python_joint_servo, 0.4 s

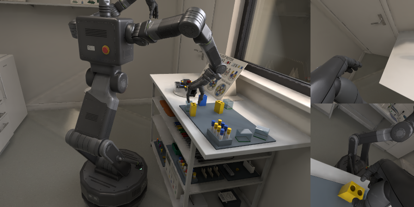R joints 54 118 -102 99 -53 75 28, 26 -548 927, 0 0 -100, -39 92 0, 25, tips 15 19 124, 15 75 126, 6 43 74, -10 41 66, -21 39 60. L joints 106 -4 -57 68 55 -111 59, 498 -69 1339, 0 0 -100, -100 0 0, 96, tips 15 12 123, 21 -106 124, 4 -106 125, -13 -107 122, -28 -104 102. Torso joints 377. Base. Camera -1015 -754 1367, 84 36 -41, 41 -91 4
right.servo_j([0.937, 2.065, -1.777, 1.734, -0.917, 1.315, 0.488])
right.gripper.move(0.025)
right.move_thumb(0.015, 0.019, 0.124)
right.move_index(0.015, 0.075, 0.126)
right.move_middle(0.006, 0.043, 0.074)
right.move_ring(-0.010, 0.041, 0.066)
right.move_little(-0.021, 0.039, 0.060)
left.servo_j([1.850, -0.062, -0.991, 1.184, 0.965, -1.930, 1.024])
left.gripper.move(0.096)
left.move_thumb(0.015, 0.012, 0.123)
left.move_index(0.021, -0.106, 0.124)
left.move_middle(0.004, -0.106, 0.125)
left.move_ring(-0.013, -0.107, 0.122)
left.move_little(-0.028, -0.104, 0.102)
torso.move(0.377)
base.move(0.000, 0.000, 0.000)

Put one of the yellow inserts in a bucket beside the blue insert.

right.servo_j([0.933, 2.020, -1.816, 1.708, -0.915, 1.279, 0.474])
right.gripper.move(0.016)
right.move_thumb(0.015, 0.024, 0.124)
right.move_index(0.015, 0.068, 0.125)
right.move_ring(-0.010, 0.041, 0.065)
